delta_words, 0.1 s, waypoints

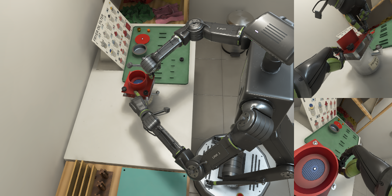R -85 1162 967, 1 100 -1, 11 1 99, 25, tips 13 26 124, 24 66 125, 6 67 125, -10 40 64, -21 39 58. L -164 1212 809, -28 82 51, 40 58 -71, 0, tips 33 -78 95, 29 -110 121, 5 -40 64, -10 -38 58, -22 -37 55. Base. Camera 2087, -8 82 57, 100 9 0

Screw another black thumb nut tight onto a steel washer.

R left 1 tipaway 0 open 1t501499500i500500500m500500500r500500500l500500500 L down 4 near 1 tipnear 1t500499500i499506502m500500500r500500500l500500500 B500500500
